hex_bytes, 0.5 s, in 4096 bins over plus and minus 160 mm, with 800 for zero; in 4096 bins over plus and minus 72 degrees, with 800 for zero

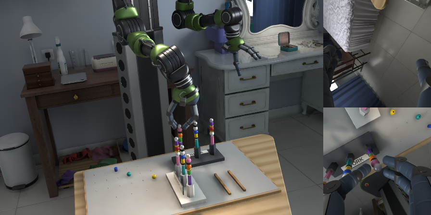R 22 499 1092, -24 97 2, -97 -24 10, 19, tips 0 -19 145, 12 18 147, -12 17 146. L 358 424 1516, 38 76 -53, -40 65 64, 126, tips 0 75 145, 12 -74 147, -12 -74 147. Base. Camera 670, -3 37 93, 100 9 0

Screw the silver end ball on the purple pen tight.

7DA80B8078059791C6D98800800800800800800800800800800800800800800800000800800800800800800800800800800800800
